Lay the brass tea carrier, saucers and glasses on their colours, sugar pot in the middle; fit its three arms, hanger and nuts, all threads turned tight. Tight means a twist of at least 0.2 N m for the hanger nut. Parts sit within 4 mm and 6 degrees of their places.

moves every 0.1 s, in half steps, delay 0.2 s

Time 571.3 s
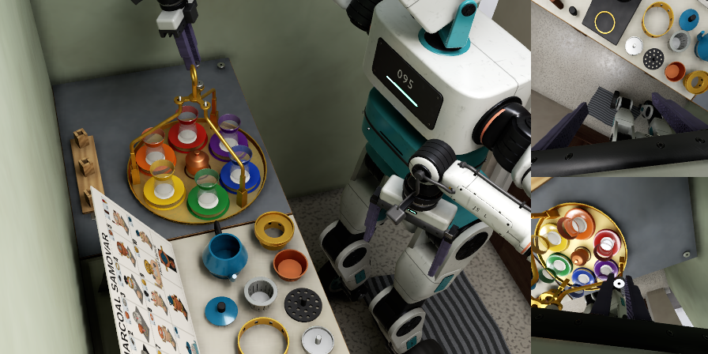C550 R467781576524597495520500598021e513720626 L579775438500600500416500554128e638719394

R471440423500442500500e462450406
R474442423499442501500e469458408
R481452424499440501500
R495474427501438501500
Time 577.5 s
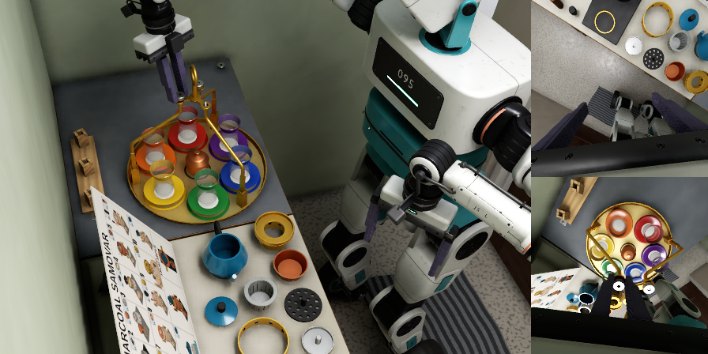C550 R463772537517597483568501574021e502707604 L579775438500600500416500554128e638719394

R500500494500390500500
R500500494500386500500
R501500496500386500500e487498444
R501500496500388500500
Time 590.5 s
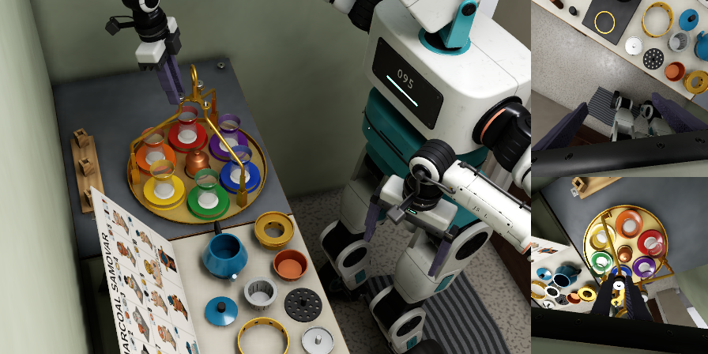C550 R462772536523597492533500594021e498707595 L579775438500600500416500554128e638719394

R500500500500522500500
R497500497501462501500e492492473
R497500497501412501500
R498500496501390499500
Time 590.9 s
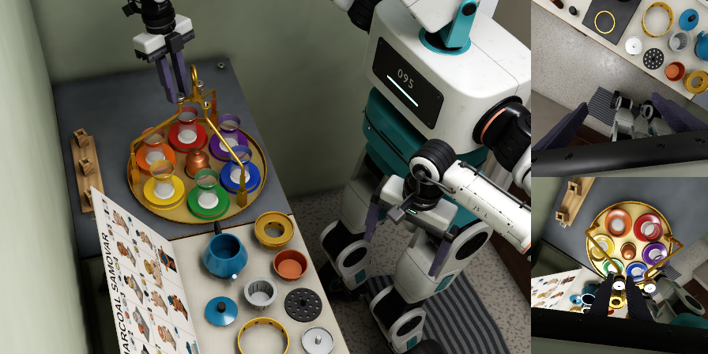C550 R463772537518597484565501576031e501708604 L579775438500600500416500554128e638719394

R500500494501386499500e483498434
R501502496500386500500
R501500499500386500500e493494455
R501500499500386500500
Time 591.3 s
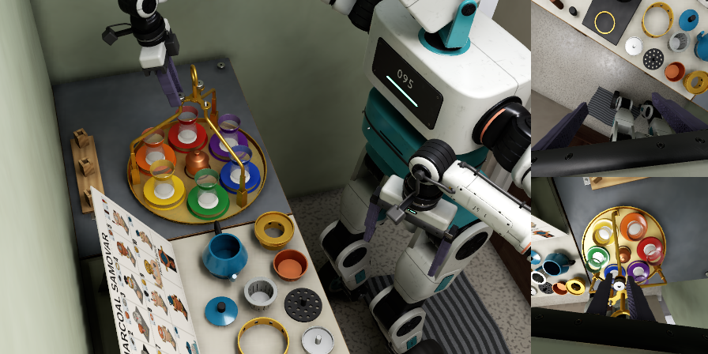C550 R462772536524597502490500599028e497708591 L579775438500600500416500554128e638719394

R503498497500388500500
R504500498500388500500e503492494
R503500497500394500472
R501500499500430500500
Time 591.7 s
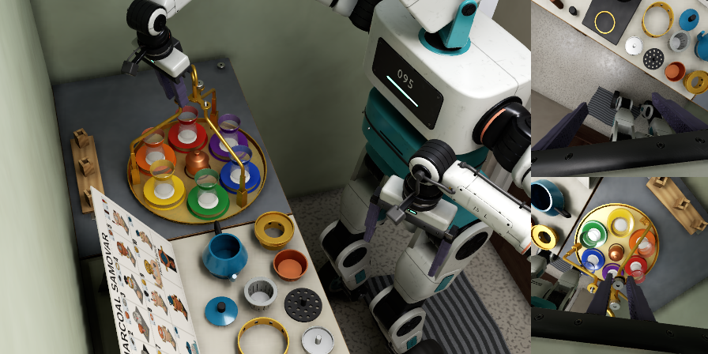C550 R463772535514597520418501558028e496707584 L579775438500600500416500554128e638719394

R500500500500472500500
R499500501500494500500
hold
R500500500
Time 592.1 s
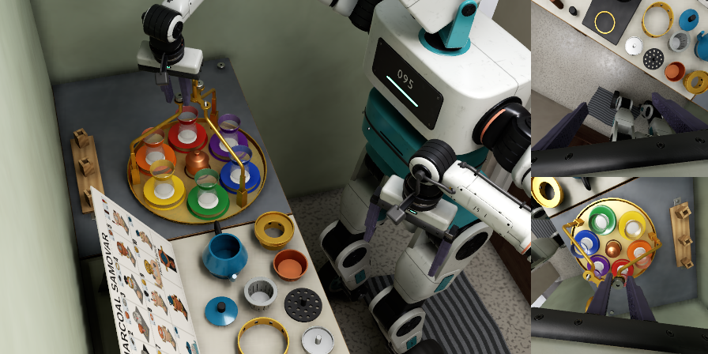C550 R463772535505597524402500518022e496706584 L579775438500600500416500554128e638719394

hold
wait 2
R499500501500546500500
R496500502499594501500e498500493
R496500502500612500500
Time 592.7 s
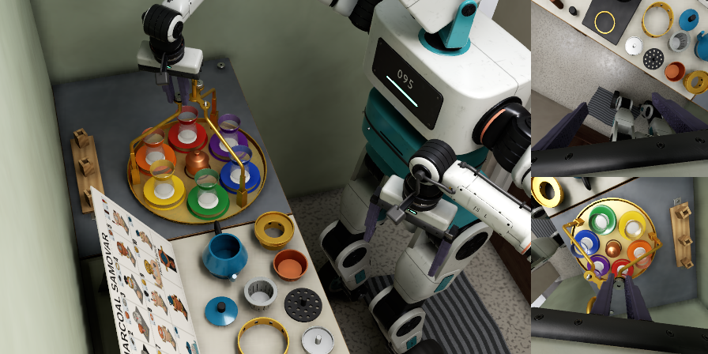C550 R463772535508597523405500531021e496707584 L579775438500600500416500554128e638719394

R496500502500612500500
R499500501499612501500e502502527
R499500501499612501500
R499500504500614500500
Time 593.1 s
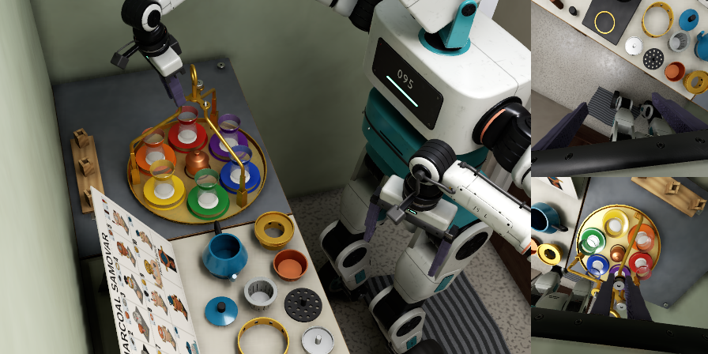C550 R462772536522597511451501587021e496707585 L579775438500600500416500554128e638719394

R499500504500614500500e513500556
R500500503500612500500
R501500501500606500510
R500500500501570499507
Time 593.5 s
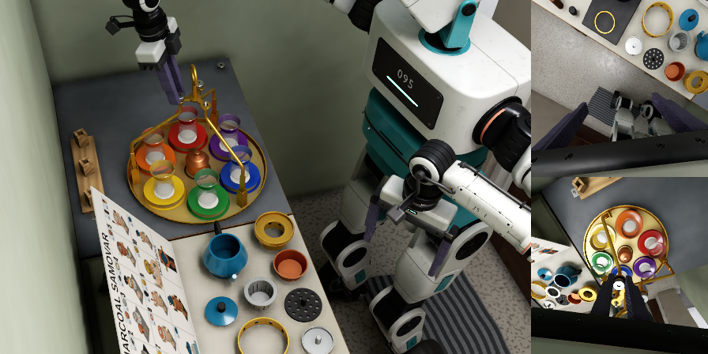C550 R463772536521597489543501590021e499708599 L579775438500600500416500554128e638719394

R500500500501522499500
R499500499500460500500e492494476
R499500499500410500500
R498500496500390500500
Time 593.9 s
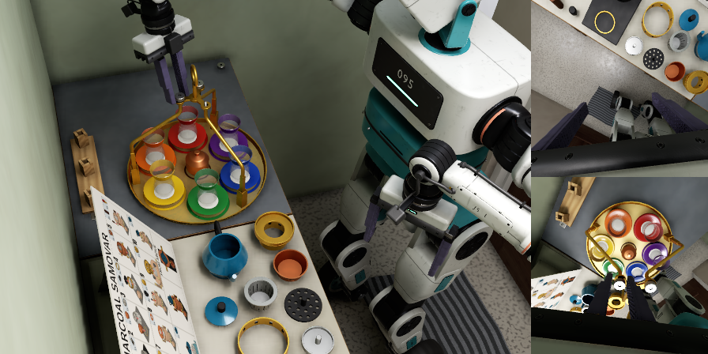C550 R463772536518597484565500576028e501708603 L579775438500600500416500554128e638719394

R500502494501388501500e484494435
R500500497501388501500
R501498499500386500500
R503500497500386500500e495496468
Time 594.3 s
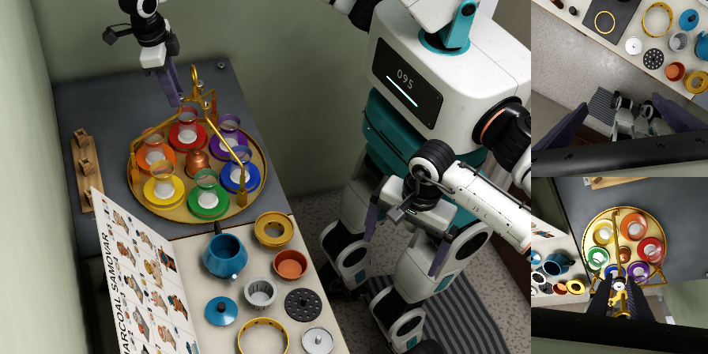C550 R462772536524597502490500600028e497707591 L579775438500600500416500554128e638719394

R503500497500386500500
R504500498500388500500
R504500498500394500472e503492503
R500500500500430500500
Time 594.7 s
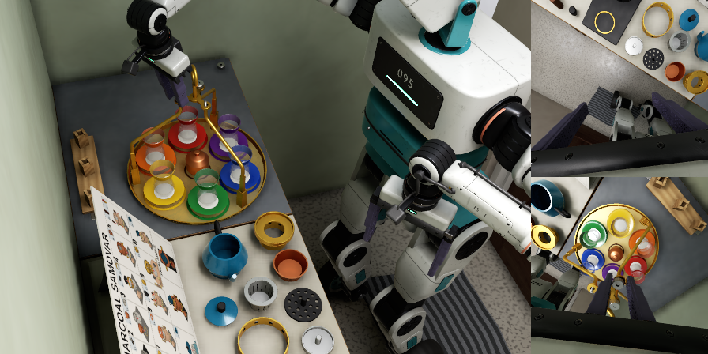C550 R463772535514597519418500558028e496707584 L579775438500600500416500554128e638719394

R500500500500480500500
R499500501500540500500
R496500502500588500500
R496500502500610500500e499504499
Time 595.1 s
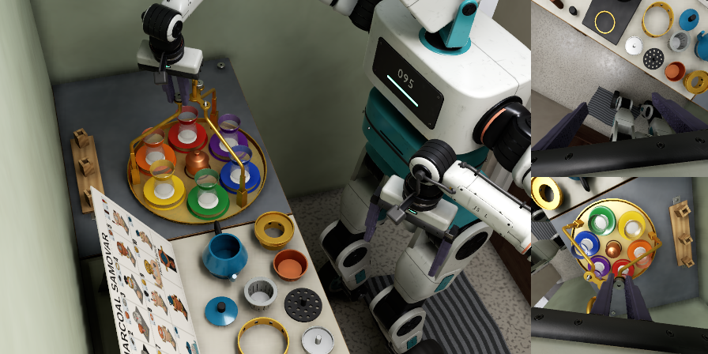C550 R463772535506597523403500525021e496706585 L579775438500600500416500554128e638719394

R496500502500614500500
R497500503500614500500
R499500501499612501500e507500539
R499500501500612500500
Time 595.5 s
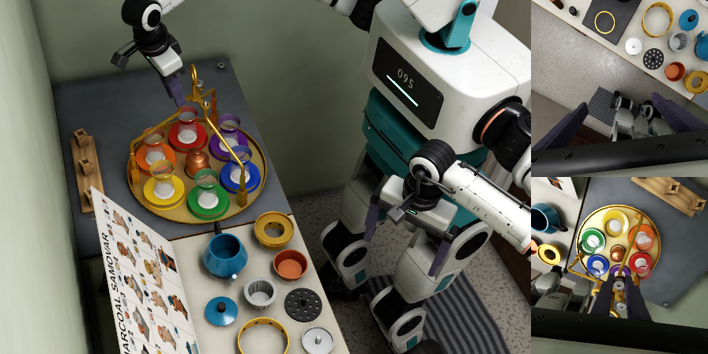C550 R462772536522597512452500588021e496707585 L579775438500600500416500554128e638719394

R500500503500612500500
R500500503500614500500e519498565
R500500503500606500510
R499500501500570500507
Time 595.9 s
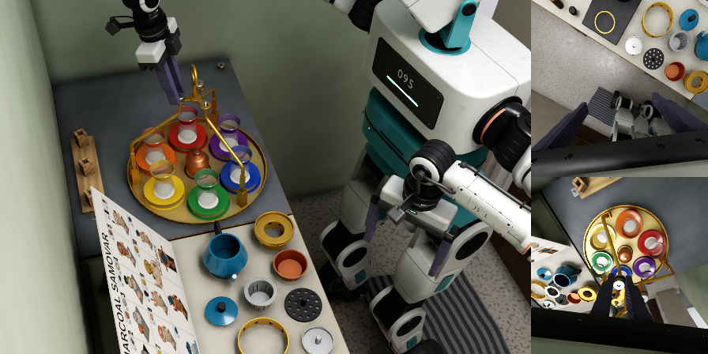C550 R463772536523597491533501594021e498708595 L579775438500600500416500554128e638719394

R500500500500522500500
R499500499500460500500
R497500497501410501500e481494444
R497500494501390501500
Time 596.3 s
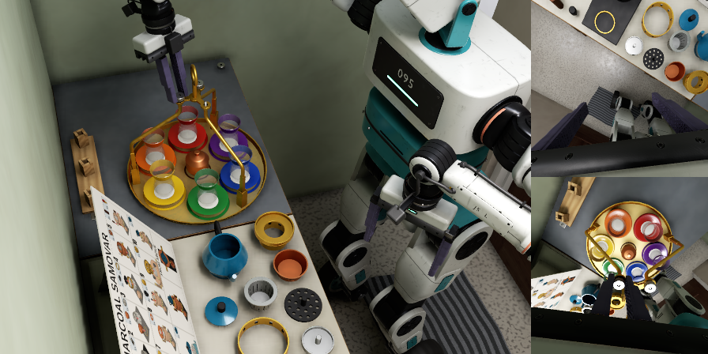C550 R463772537518597484565501576021e501708604 L579775438500600500416500554128e638719394

R498500493500388500500
R501502496500388500500e489498445
R501500499500386500500
R501498499501386501500
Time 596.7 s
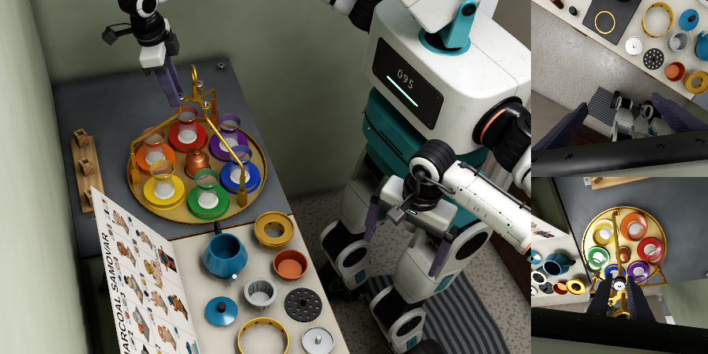C550 R462772535524597504480501598028e497708588 L579775438500600500416500554128e638719394

R503500497500388500500e499492480
R504500498500388500500
R503500500500394500472
R501500499500430500500
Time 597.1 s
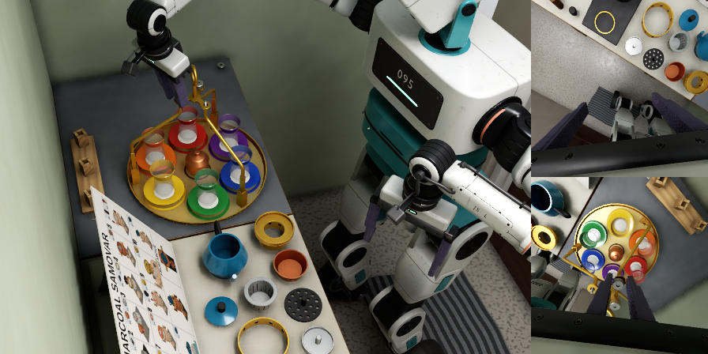C550 R463772535514597519419500558028e496707584 L579775438500600500416500554128e638719394

R500500500500478500500
R499500501500540500500e501496496
R496502502500590500500
R496500502500610500500
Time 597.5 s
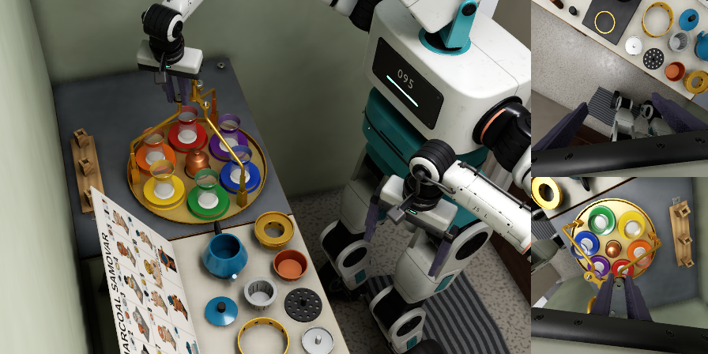C550 R463772535506597523403500524022e496707585 L579775438500600500416500554128e638719394

R496500502500612500500e500504511
R497500503500612500500
R499500501499614501500
R499500501499614501500e510500551
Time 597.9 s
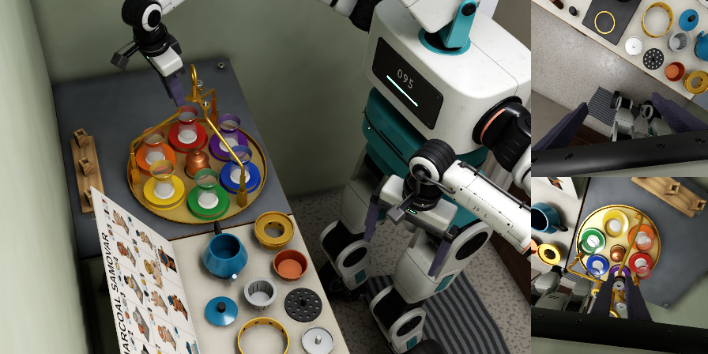C550 R462772536521597512451500587022e496707585 L579775438500600500416500554128e638719394

R499500504500612500500
R500500503500612500500
R500500503500606500510e520498560
R500500500500570500506
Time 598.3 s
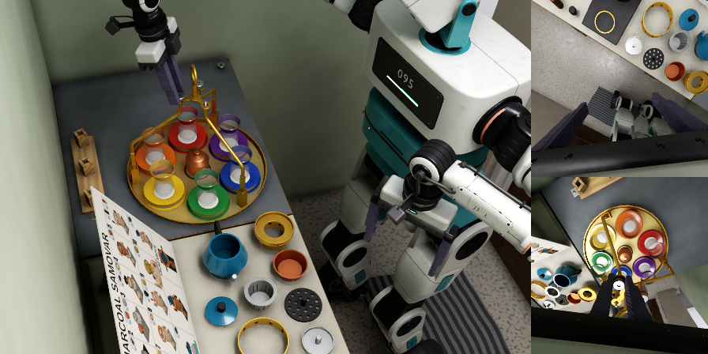C550 R462772536523597491533500594022e498708595 L579775438500600500416500554128e638719394

R499500499500530500500
hold
hold
R501500501500500500500
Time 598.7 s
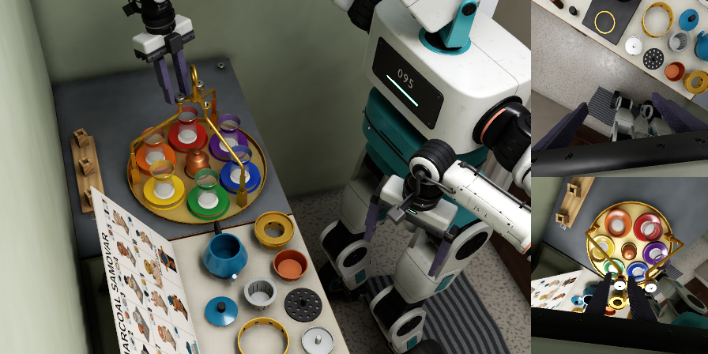C550 R462772536517597483570501571031e501708604 L579775438500600500416500554128e638719394

hold
hold
hold
R499500499500452500500
R498500496500404500500
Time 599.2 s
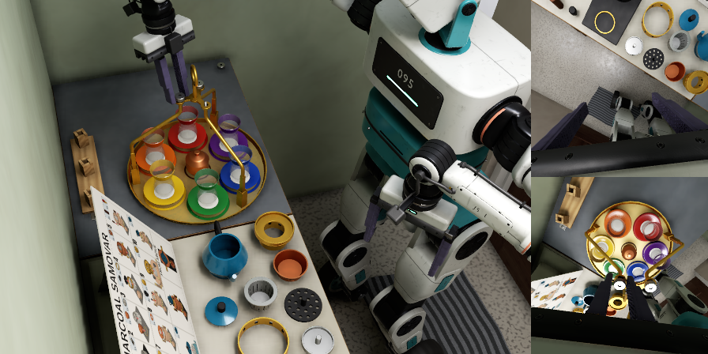C550 R463772537517597483570501571028e502708604 L579775438500600500416500554128e638719394

R500502494501388499500e480496431
R500500497501388501500
R500500497500388500500
R500500497500386500500e493496455
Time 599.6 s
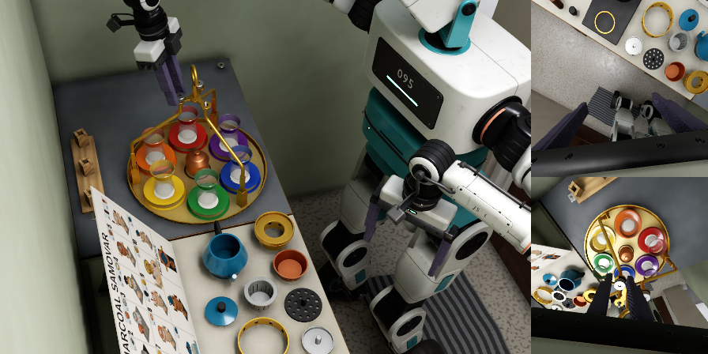C550 R462772536524597494522500598028e498708594 L579775438500600500416500554128e638719394

R503500497500386500500
R503498497500386500500
R504500498500388500500e503490491
R503500500500396500472
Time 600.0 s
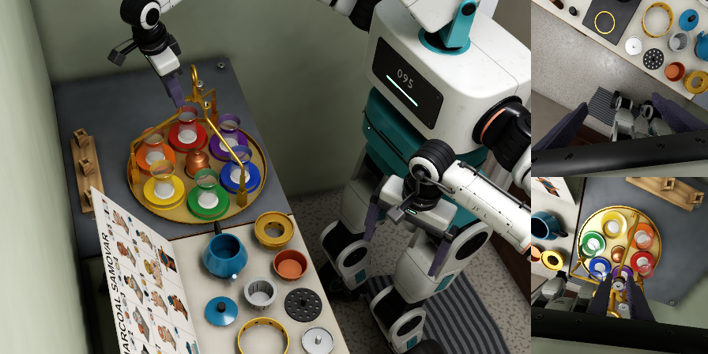C550 R462772535520597514441501580028e496707585 L579775438500600500416500554128e638719394

R501500499500430500500
R500500500500478500500
R499502501500540500500
R496500502500588500500e500502494
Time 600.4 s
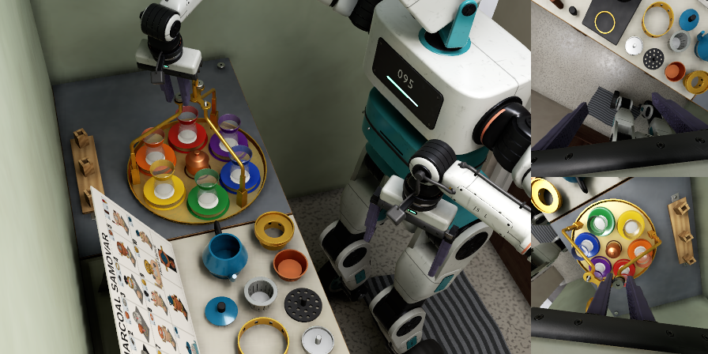C550 R463772535506597524402500521028e496706584 L579775438500600500416500554128e638719394

R496502502499610501500
R496502502499614501500
R497502503500614500500e502502524
R497500503500612500500
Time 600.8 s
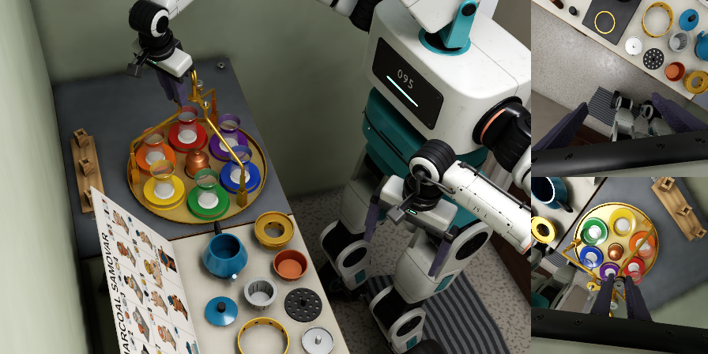C550 R463772535517597518426500568022e496707584 L579775438500600500416500554128e638719394

R499500504500612500500
R500500503501612501500e514500558
R500500503501614501500
R500500503500606500510
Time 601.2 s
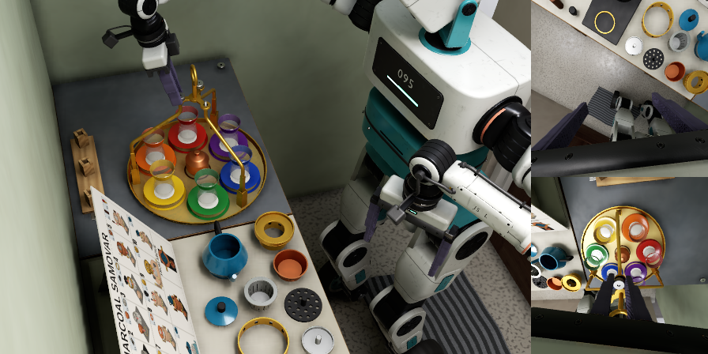C550 R462772536524597496513501599022e498708595 L579775438500600500416500554128e638719394

R501500501500570500506
R500500500500522500500e506496511
R497500497501460499500
R497500497501412499500
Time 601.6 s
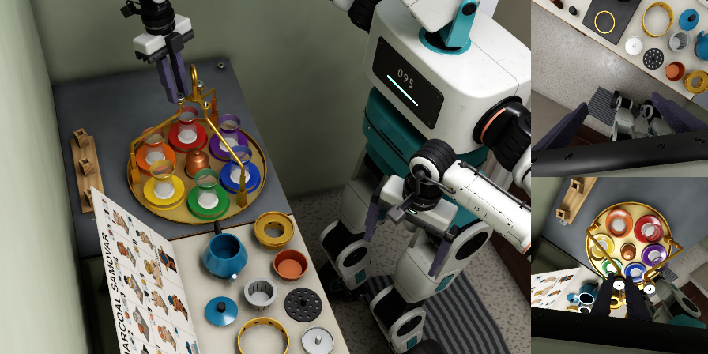C550 R463772537517597483568501574022e501708604 L579775438500600500416500554128e638719394

R498502496500390500500e480494434
R500502497500386500500
R501500496500386500500
R501500496500388500500
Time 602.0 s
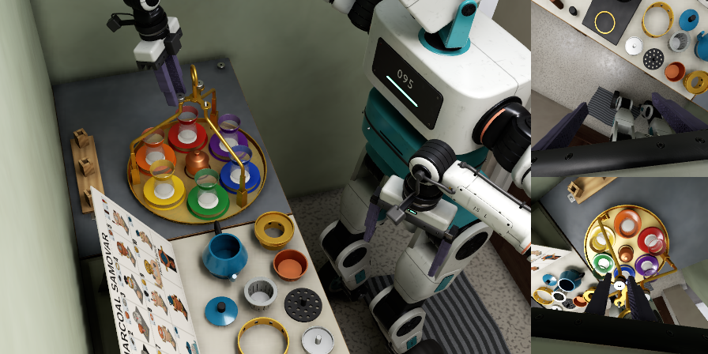C550 R462772536523597494522500598032e498708594 L579775438500600500416500554128e638719394

R503500497500388500500e498492468
R503500497500386500500
R501498499500386500500
R503500500500394500472e503492506
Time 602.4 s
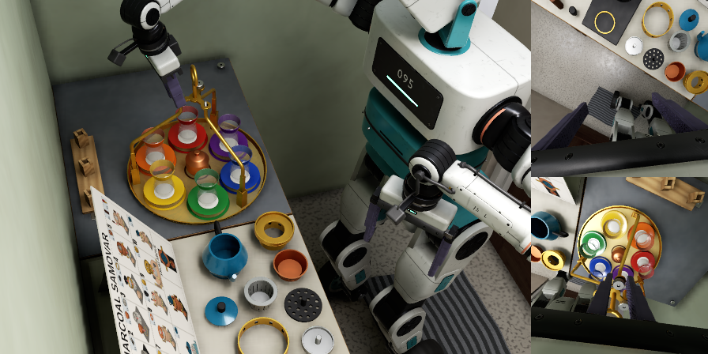C550 R463772535520597514441501581028e496707585 L579775438500600500416500554128e638719394

R501500501500432500500
R500500500500480500500
R500500500500540500500
R497502500500588500500
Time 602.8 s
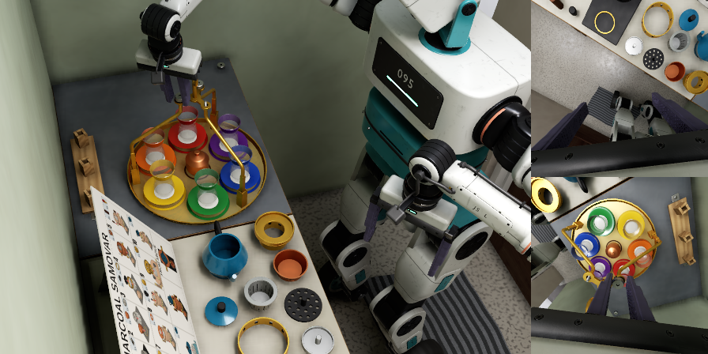C550 R463772535506597524402500521028e496706584 L579775438500600500416500554128e638719394

R496500502500610500500e500504500
R496500502499614501500
R497500503499614501500
R497500503500612500500e505504538
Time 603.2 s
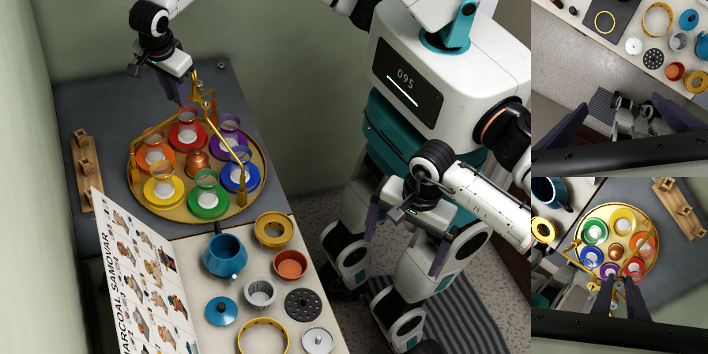C550 R463772535517597518426500567022e496707584 L579775438500600500416500554128e638719394

R499500504500612500500
R500500503501612501500e514500558
R500500503501614501500
R500500503500606500510e523498563
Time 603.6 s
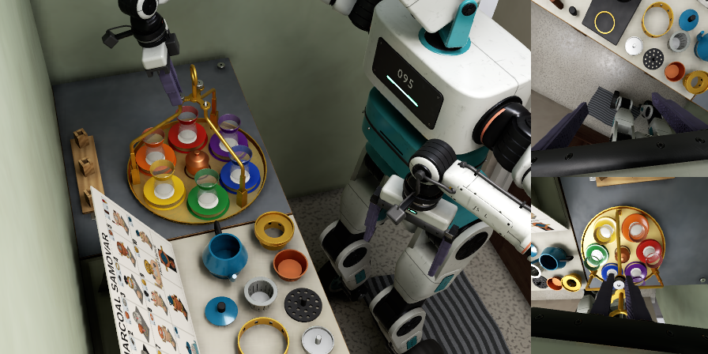C550 R462772536524597499502501600022e497708592 L579775438500600500416500554128e638719394

R501500501499570499506
R500500500501522499500
R499500499501460499500
R498500496500412500500e480498445
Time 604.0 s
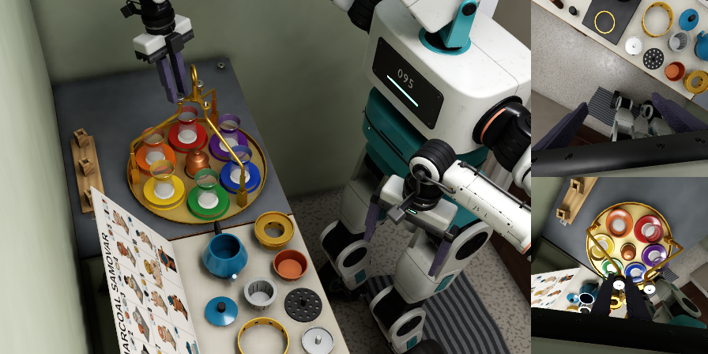C550 R463772537517597483569501573027e501708604 L579775438500600500416500554128e638719394

R498502496500390500500
R500500497500386500500
R500500497500386500500e489498445
R501500496501388501500
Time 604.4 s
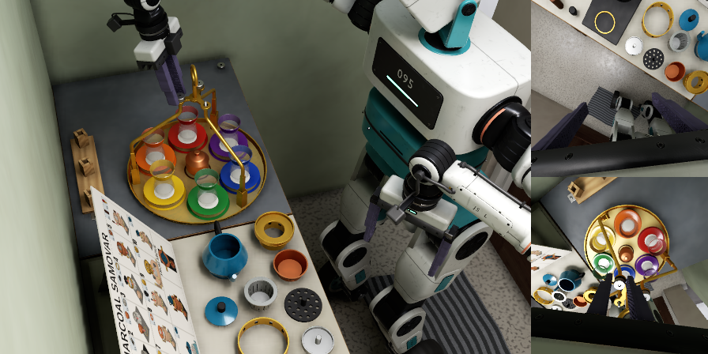C550 R462772536523597494522501598028e498708595 L579775438500600500416500554128e638719394

R503500497501388501500e496490463
R503500497500386500500
R501498499500386500500
R503500500500394500472e503490503
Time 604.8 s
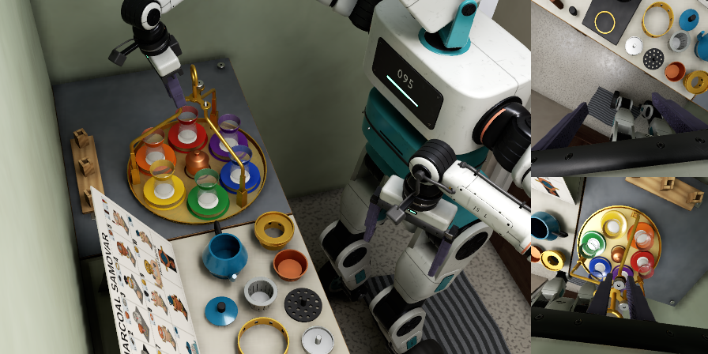C550 R463772535518597516433500574028e496707584 L579775438500600500416500554128e638719394

R503500500500432500500
R501500499500472500500
R499500499500492500500
hold
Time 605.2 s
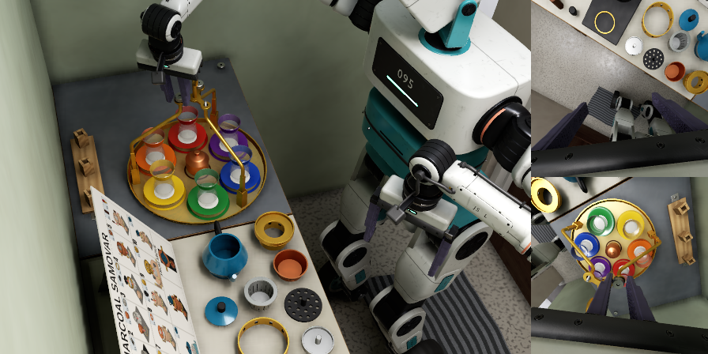C550 R463772535505597524402500522022e496706585 L579775438500600500416500554128e638719394

hold
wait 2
R497500500499546499500
R494500500499590499500
R496500502500604500500
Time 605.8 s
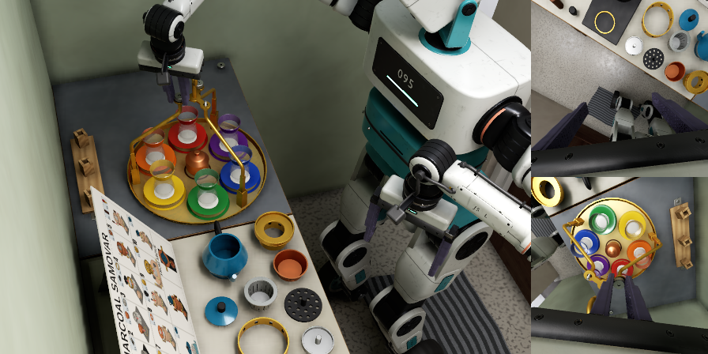C550 R463772535504597524402500518022e496706585 L579775438500600500416500554128e638719394

R497502500499604501500e500502511
R499502501499606501500
R497502503500606500500
R499502504500606500500e507504542
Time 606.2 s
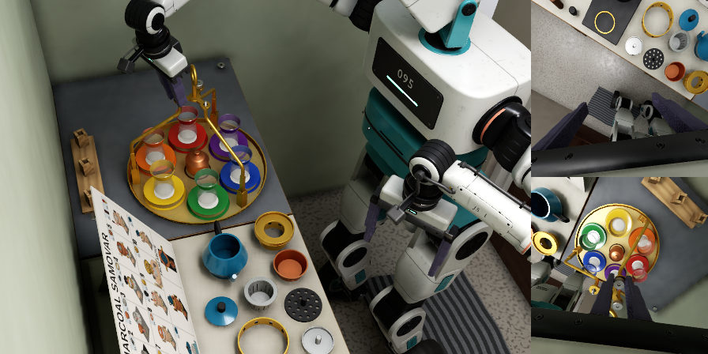C550 R463772535519597515438500578022e496707584 L579775438500600500416500554128e638719394

R500500503500606500500
R503500503500606500500e516496556
R503500503500600500500
R501500501500564500500
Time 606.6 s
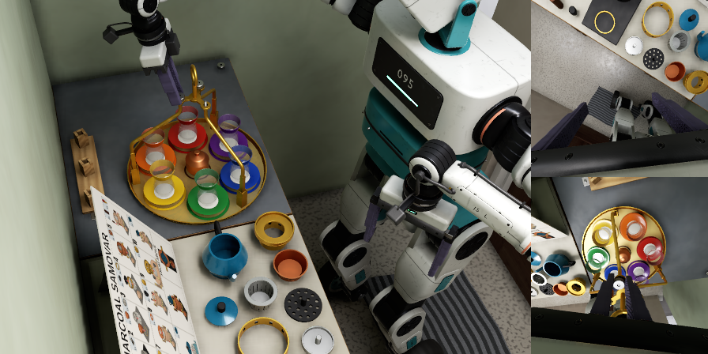C550 R462772536524597497512500599022e498708593 L579775438500600500416500554128e638719394

hold
R499500499501506499500
hold
hold
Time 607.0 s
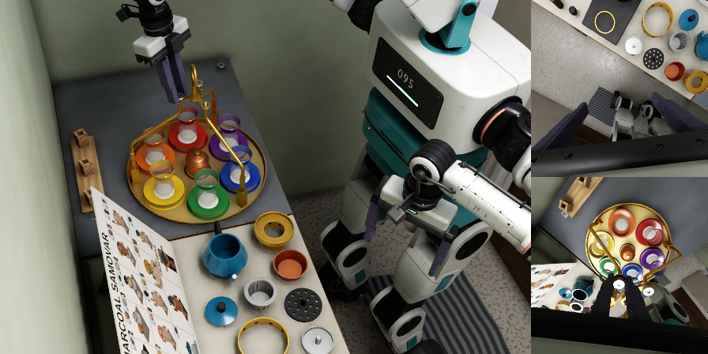C550 R463772536519597486556501583021e500708601 L579775438500600500416500554128e638719394

R500500500500520500500
R500500500500538500500
R500500500500530500500
hold
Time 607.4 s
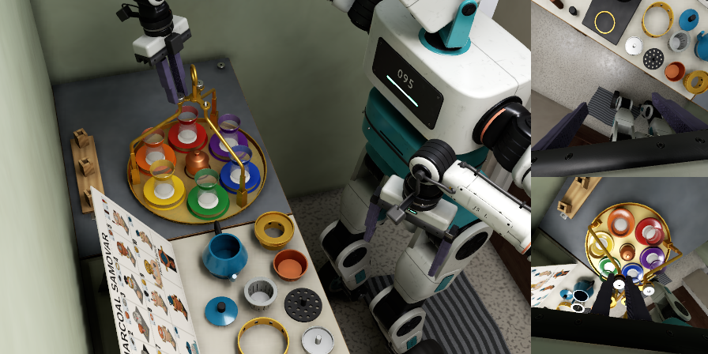C550 R463772536519597486560500580022e501708602 L579775438500600500416500554128e638719394

hold
R500500500500500500510
R500500500500500500506
hold
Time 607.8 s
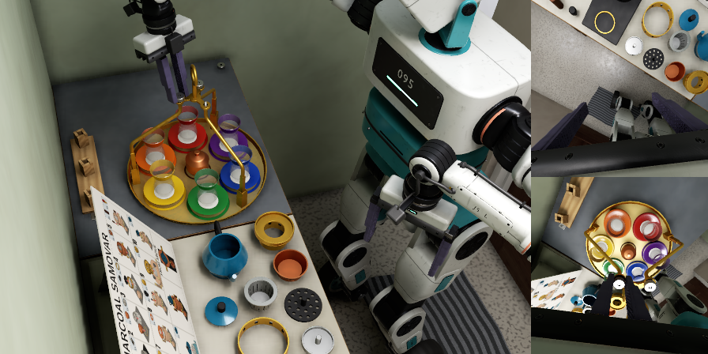C550 R463772537517597483570500571022e501708604 L579775438500600500416500554128e638719394

hold
hold
hold
hold
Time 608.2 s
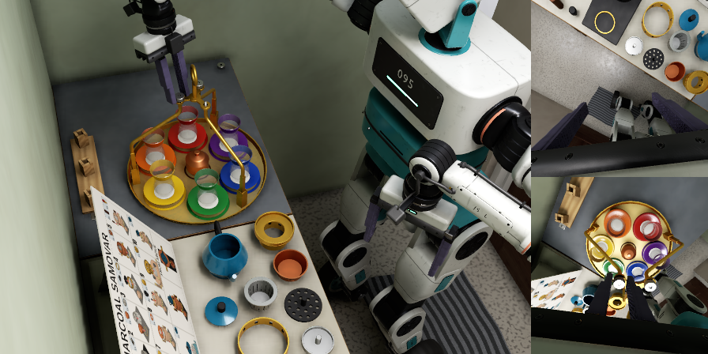C550 R463772536517597483570500571028e501708604 L579775438500600500416500554128e638719394

hold
R494492503
R490484510
R489482526501502501500
R491490544503502503500
R502514565506504505500e520508546
